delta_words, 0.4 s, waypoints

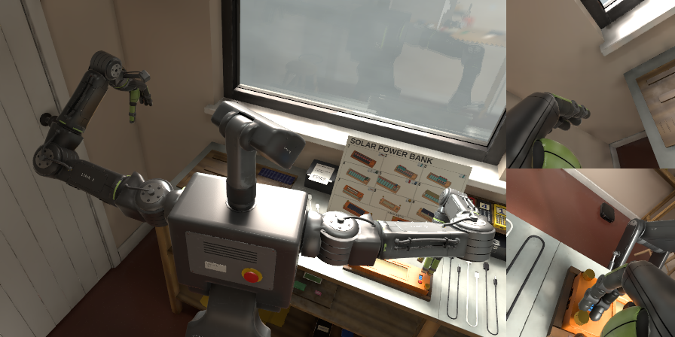R 582 954 731, -1 100 -2, -57 -2 -82, 22, tips 15 29 124, 24 68 126, 7 64 125, -10 40 66, -22 39 59. L -353 611 1073, 0 100 0, -24 0 -97, 96, tips 15 12 123, 21 -106 124, 4 -106 125, -13 -107 122, -28 -104 102. Base. Camera 1006, 2 62 79, 100 -3 0

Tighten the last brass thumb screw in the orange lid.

R down 2 near 8 cw 2 close 11t500505500i500496499m500493500r500500500l501500499 L away 1 B500500500
